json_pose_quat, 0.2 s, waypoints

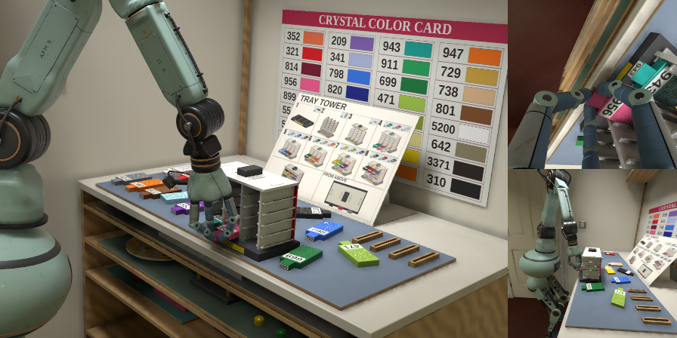R 292 -256 45, 17 -1 -99, 99 1 17, 14, tips 0 -9 142, 17 5 145, -17 5 145. Base. Camera -471 -1240 527, 64 73 -26, 76 -65 5
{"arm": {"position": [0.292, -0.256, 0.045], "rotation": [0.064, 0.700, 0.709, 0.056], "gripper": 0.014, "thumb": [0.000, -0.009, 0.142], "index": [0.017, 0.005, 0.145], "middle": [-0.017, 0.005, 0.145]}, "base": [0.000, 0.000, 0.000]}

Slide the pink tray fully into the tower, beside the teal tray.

{"arm": {"position": [0.297, -0.256, 0.046], "gripper": 0.016, "thumb": [0.000, -0.011, 0.142], "index": [0.019, 0.007, 0.145], "middle": [-0.019, 0.007, 0.145]}}
